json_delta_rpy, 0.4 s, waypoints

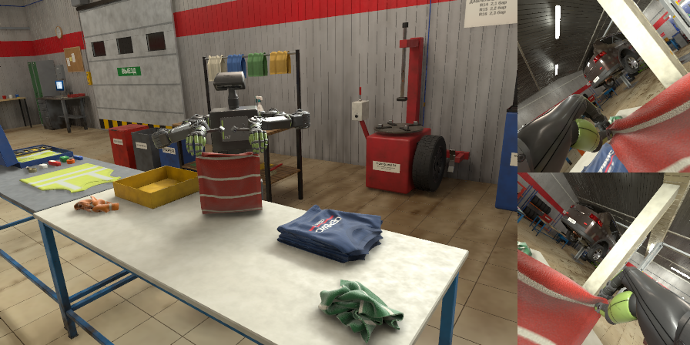R 678 -135 334, 65 -3 -76, 76 -3 65, 0, tips 17 38 125, 21 53 126, 9 52 127, -13 47 121, -27 49 109. L 684 116 329, 64 4 -76, -76 -5 -65, 0, tips 16 -38 124, 20 -54 126, 7 -53 127, -13 -47 122, -28 -49 109. Base. Camera 2331 126 729, -96 0 -29, 2 100 -6

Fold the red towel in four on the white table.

{"right": {"position": {"x": 40.2, "y": 0.0, "z": -33.1}, "rotation": {"roll": 0.0, "pitch": 0.3, "yaw": 0.1}, "thumb": {"thumb_x": 3.8, "thumb_y": 37.0, "thumb_z": -19.8}, "index": {"index_x": -1.9, "index_y": -22.0, "index_z": -10.7}, "middle": {"middle_x": -4.0, "middle_y": -13.9, "middle_z": -7.7}, "ring": {"ring_x": 0.0, "ring_y": 0.3, "ring_z": 0.4}, "little": {"little_x": 0.1, "little_y": 0.8, "little_z": 0.0}}, "left": {"position": {"x": 39.6, "y": 0.9, "z": -33.1}, "rotation": {"roll": -0.1, "pitch": 0.6, "yaw": 0.0}, "thumb": {"thumb_x": 3.8, "thumb_y": -35.3, "thumb_z": -19.2}, "index": {"index_x": -0.5, "index_y": 22.0, "index_z": -10.4}, "middle": {"middle_x": -1.8, "middle_y": 13.6, "middle_z": -7.5}, "ring": {"ring_x": 0.0, "ring_y": -0.7, "ring_z": 0.0}, "little": {"little_x": 0.1, "little_y": 0.0, "little_z": 0.0}}, "base": {"forward": -0.1, "left": 0.0, "turn_left": 0.0}}
